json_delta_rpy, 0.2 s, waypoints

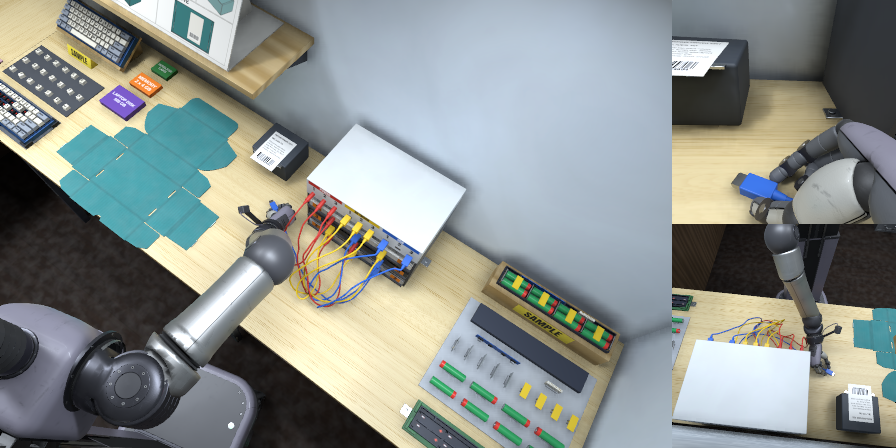R 612 -105 11, 45 54 -71, 77 -64 0, 8, tips 14 24 104, 13 53 105, 5 36 62, -8 34 56. Base. Camera 81 -424 1130, 44 12 -89, 36 -93 5

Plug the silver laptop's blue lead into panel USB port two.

{"arm": {"position": {"x": 0.3, "y": 0.4, "z": -0.8}, "grip": 0.00, "thumb": {"thumb_x": -1.0, "thumb_y": 4.5, "thumb_z": 0.0}, "index": {"index_x": 0.0, "index_y": -5.6, "index_z": 0.1}, "middle": {"middle_x": -0.1, "middle_y": 0.0, "middle_z": 0.1}, "ring": {"ring_x": 0.0, "ring_y": -0.2, "ring_z": 0.0}}, "base": {"forward": 0.1, "left": 0.0, "turn_left": 0.0}}
